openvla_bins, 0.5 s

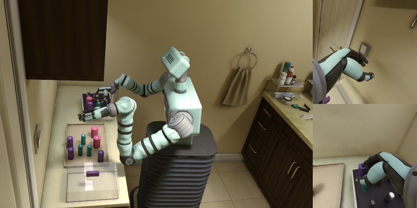R -361 -22 1862, -38 92 -11, -91 -36 22, 33, tips 12 16 105, 18 62 106, 3 62 105. L -329 45 1342, -96 5 29, 24 -40 88, 31, tips 13 -17 104, 18 -61 105, 4 -61 105. Base. Camera 2013, 14 -83 -53

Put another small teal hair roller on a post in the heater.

116 169 45 120 111 116 162 128 126 128 128 130 128 128 131 128 128 128 128 128 128 128 99 128 128 128 128 128 128 128 128 128 128 128 128
